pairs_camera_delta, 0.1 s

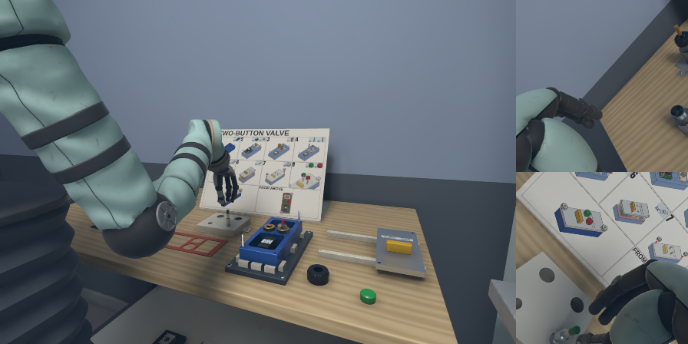R -85 74 741, 3 98 21, 41 -20 89, 20, tips 12 23 105, 18 56 105, 3 56 105. L -637 -175 885, 3 98 21, -41 20 -89, 81, tips 13 10 103, 18 -89 104, 3 -90 105. Base. Camera 321, -3 -98 -21

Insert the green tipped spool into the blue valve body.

R: position x=+0 y=+3 z=+1 thumb thumb_x=+0 thumb_y=+0 thumb_z=+0 index index_x=+0 index_y=+0 index_z=+0 middle middle_x=+0 middle_y=+1 middle_z=+0 | L: position x=+0 y=+0 z=+0 rotation rx=+0.1 ry=+0.0 rz=+0.0 | base forward=+0 left=+0 turn_left=+0.0
